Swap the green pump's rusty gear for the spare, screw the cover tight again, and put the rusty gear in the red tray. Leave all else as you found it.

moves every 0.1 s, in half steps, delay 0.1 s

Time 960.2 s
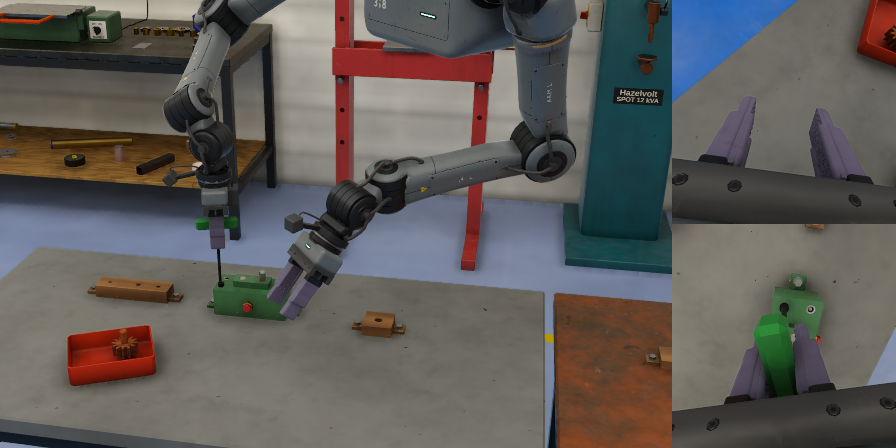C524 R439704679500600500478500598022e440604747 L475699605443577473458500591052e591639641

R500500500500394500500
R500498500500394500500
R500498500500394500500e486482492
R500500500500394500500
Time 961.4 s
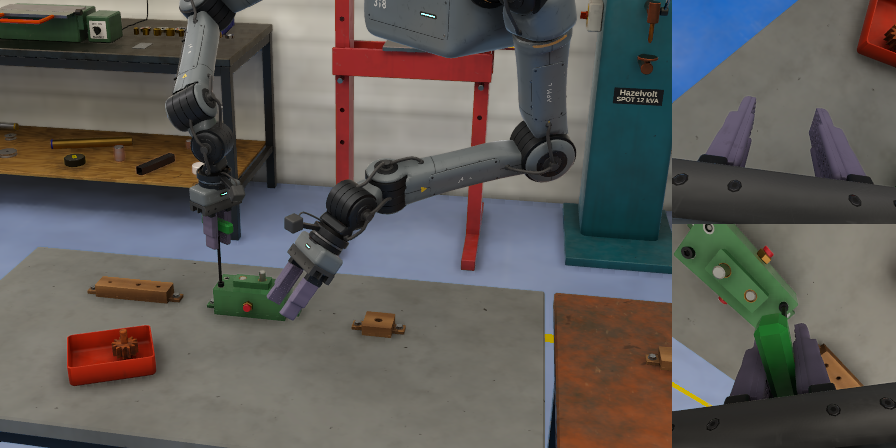C524 R440704679500600500433500425022e433596742 L475699605443577473458500591052e591639641

R500508500
R500506500
R500502500
hold
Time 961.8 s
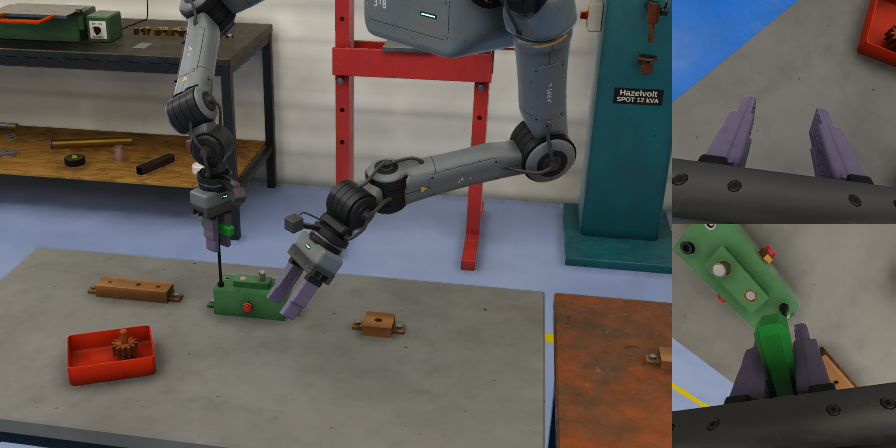C524 R440706679500600500434500424022e433597742 L475699605443577473458500591052e591639641

hold
R500500500500522500500
R500500500500548500500
R500500500500576500500
R500500500500596500500
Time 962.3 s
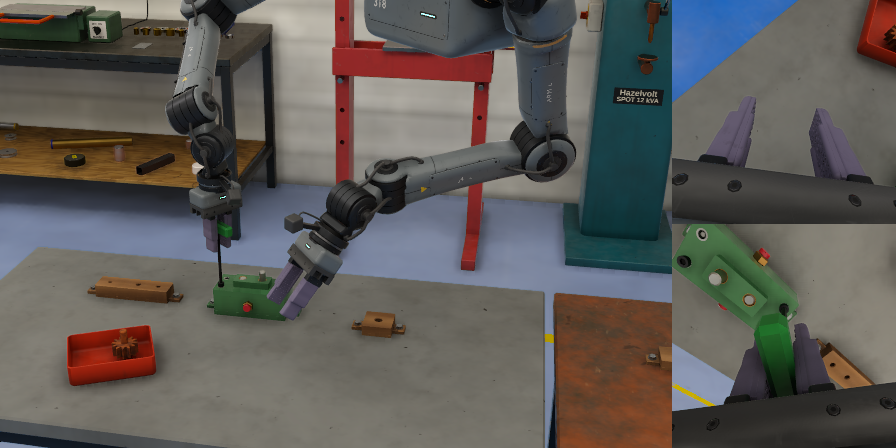C524 R440706679500600500422500437022e434598742 L475699605443577473458500591052e591639641

R500500500500604500500
R500500500500606500500
R500500500500606500500e508508507
R500500500500606500500
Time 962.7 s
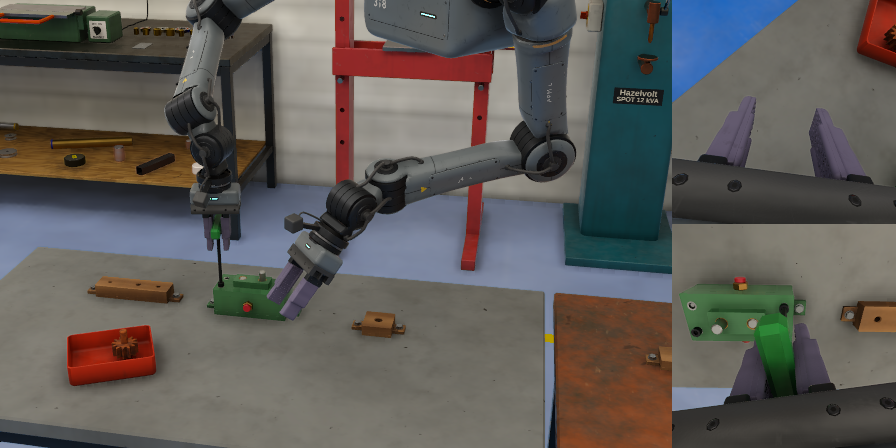C524 R440706679500600500400500510022e436601744 L475699605443577473458500591052e591639641

R498500499500606500500
R500500500500606500500
R500500500500606500500
R500500500500606500500
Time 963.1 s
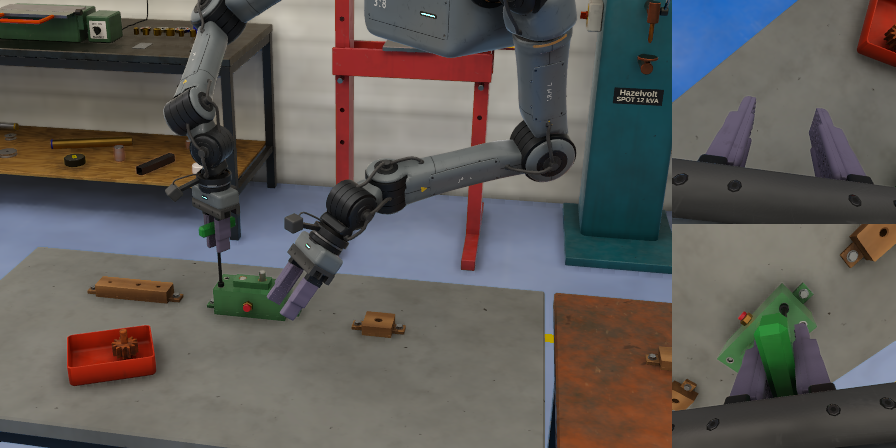C524 R440706679500600500439500579022e438603745 L475699605443578473458500591052e591639640

R500500500500606500500
R500500500500606500500
R500500500500606500500
R500500500499606502500
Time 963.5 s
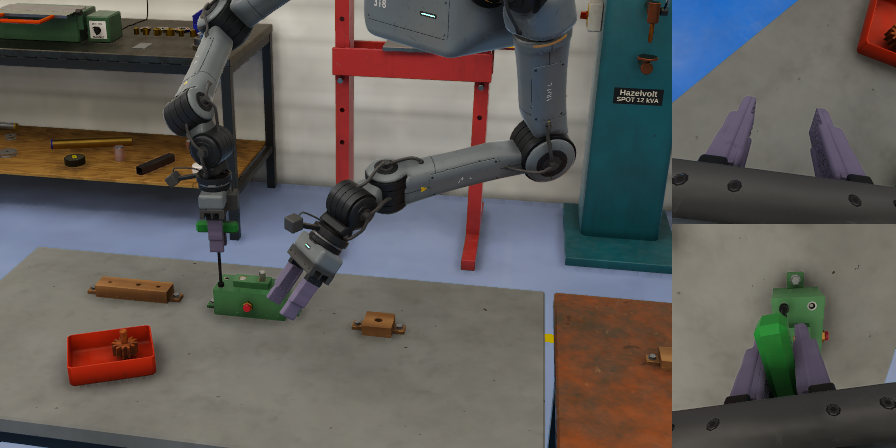C524 R440706679500600500516500599022e442607747 L475699605443578473458500591052e591639640

R500500500499606502500
R498500499500606500500
R498500499500606500500e510510503
R500500500500606500500
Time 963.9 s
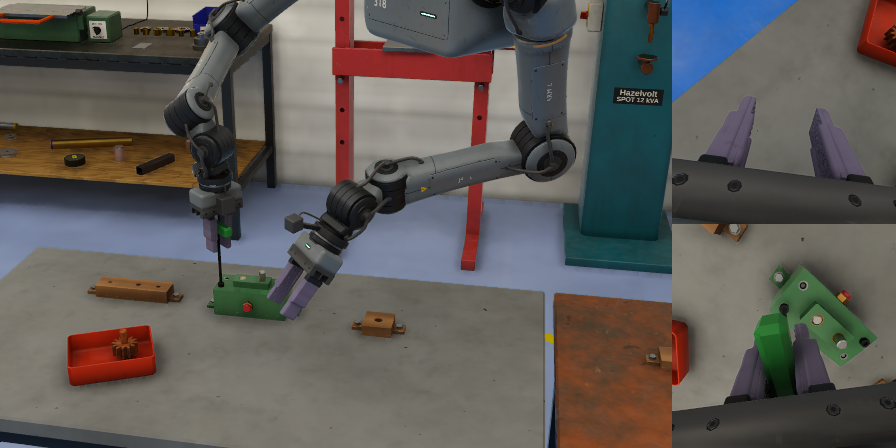C524 R440706679500600500583500556022e445610748 L475699605443578473458500591052e591639640

R500500500500606500500
R500500500499606502500
R500500500499608502500
R498500499500606500500
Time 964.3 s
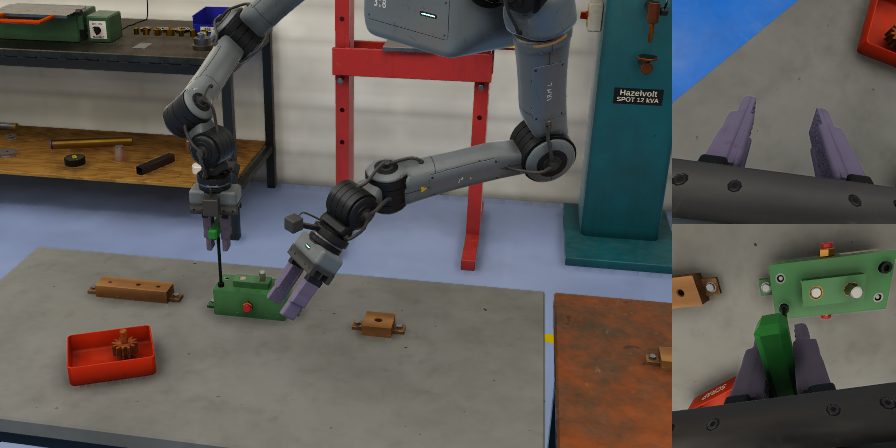C524 R440706679500600500597500477022e448613749 L475699605443578473458500591052e591639640

R498500499500606500500
R499500502499604502500
R499500502499584502500
R500498500500558500500
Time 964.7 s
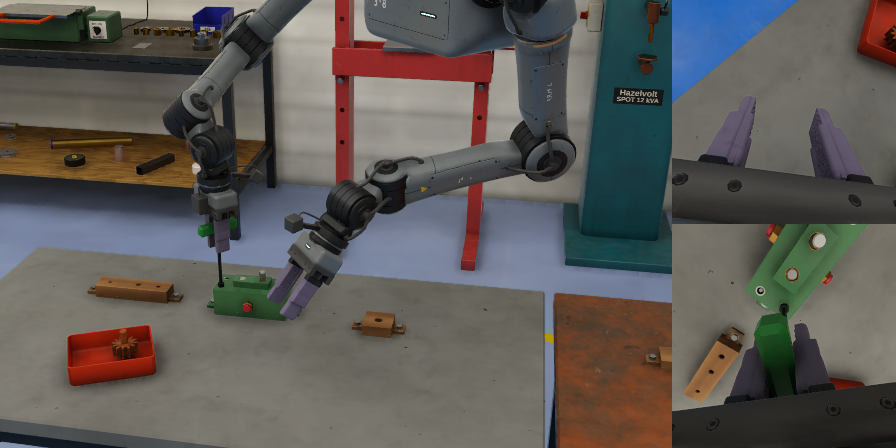C524 R440706679500600500550501414022e452617749 L475699605443578473458500591052e591639640

R500494500500532500500e496496500
R500490500500506500500
R497490501500478500500e478480501
R500494500500452500500
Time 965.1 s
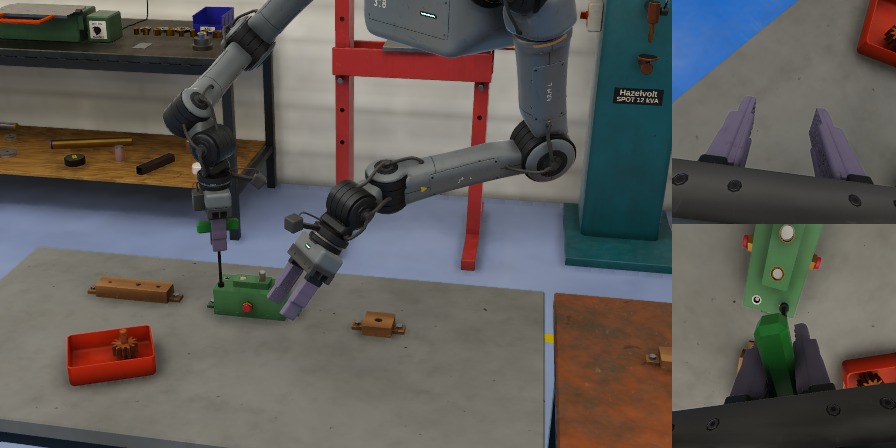C524 R440705679500600500525500403022e452617749 L475699605443577473458500591052e591639640

R500496500500426500500
R500498500500404500500
R500500500500396500500
R500500500500394500500
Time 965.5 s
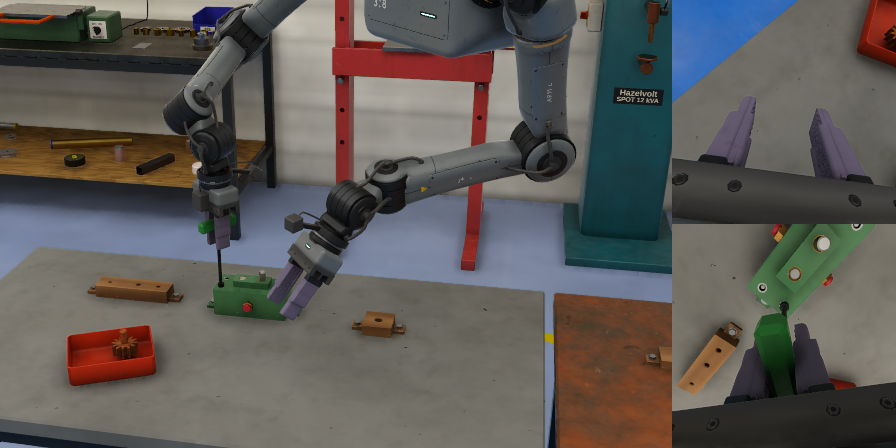C524 R440704679499600500571501430022e448614749 L475699605443577473458500591052e591639641

R500500500500394500500
R500498500500394500500
R498498499500394500500
R498500499500396500500
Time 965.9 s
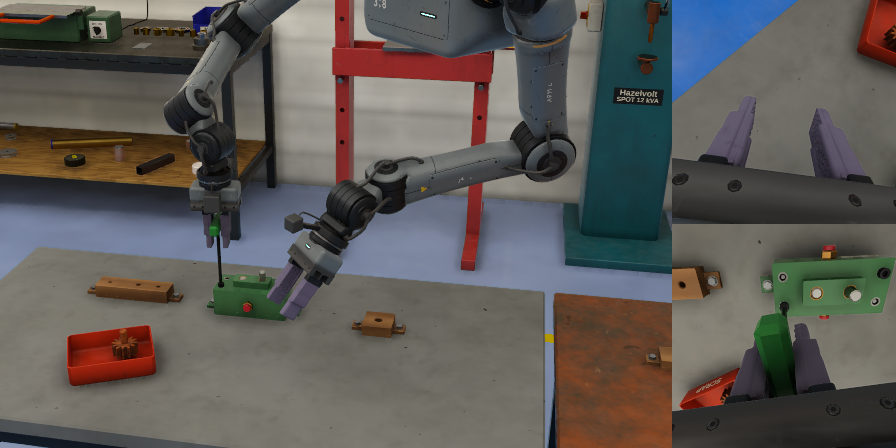C524 R440704679500600500600500504022e445610749 L475699605443577473458500591052e591639641

R500500500500396500500
R500498500500394500500
R500498500500394500500e482480491
R500498500500394500500
